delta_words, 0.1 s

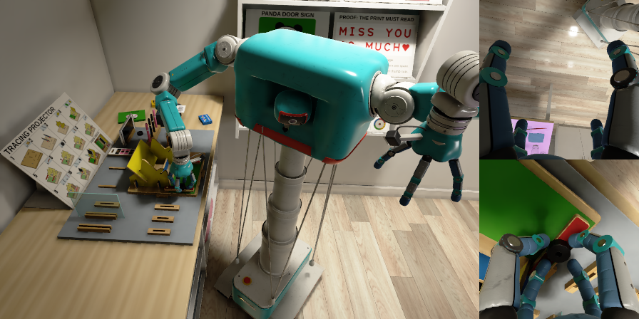R -203 804 818, -7 100 1, -20 -1 -98, 34, tips 0 -24 123, 23 0 123, 0 23 123, -24 0 123. L 361 398 433, 0 100 0, -78 0 62, 126, tips 0 73 123, 73 0 123, 0 -73 123, -73 0 123. Base. Camera 862, 1 63 77, 100 -2 0

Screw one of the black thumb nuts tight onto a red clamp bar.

R right 0 tipaway 2 ccw 27 close 1t500500500i500500499m500500500r500500500 L right 0 B500500500
